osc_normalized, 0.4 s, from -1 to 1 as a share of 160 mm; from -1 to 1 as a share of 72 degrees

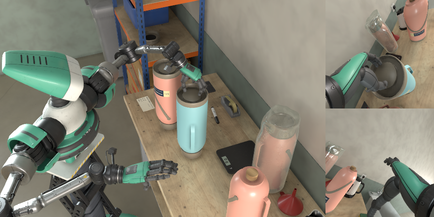R 518 -129 1379, 71 29 -64, 59 24 77, 96, tips 15 -36 106, 21 130 107, 4 130 108, -13 131 105, -30 123 86. L 402 411 1322, 0 0 -100, -99 -13 0, 55, tips 15 -12 124, 23 -82 125, 6 -82 125, -10 -40 66, -21 -39 59. Camera 891 -788 2393, -35 65 -67, 90 44 -4

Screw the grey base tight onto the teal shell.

[0.001, 0.002, 0.000, 0.000, 0.000, 0.000, -1.00, 0.000, 0.000, 0.000, 0.000, 0.000, 0.000, 0.000, 0.000, 0.000, 0.000, 0.000, 0.000, 0.000, 0.000, 0.000, 0.002, 0.009, -0.049, -0.002, -0.005, 0.458, -0.16, 0.000, 0.000, 0.000, 0.000, 0.000, 0.000, 0.000, 0.000, 0.000, 0.000, 0.000, 0.000, 0.000, 0.000, 0.000]
